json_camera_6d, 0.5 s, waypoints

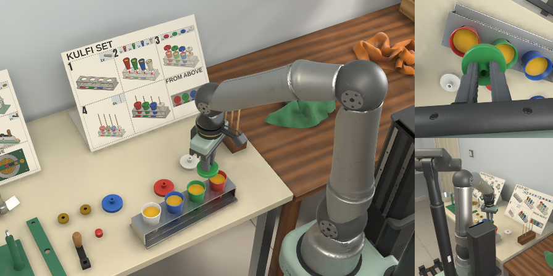R 1 66 1518, -4 69 72, -50 61 -61, 14. Base. Camera 1299, 4 -69 -72
{"arm": {"position": [0.001, 0.066, 1.518], "rotation": [0.863, 0.388, -0.325, -0.504, 0.611, -0.610], "gripper": 0.014}, "base": [0.000, 0.000, 0.000]}

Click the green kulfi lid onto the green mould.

{"arm": {"position": [-0.026, 0.087, 1.510], "rotation": [0.863, 0.388, -0.323, -0.503, 0.608, -0.614], "gripper": 0.000}, "base": [0.000, 0.000, 0.000]}
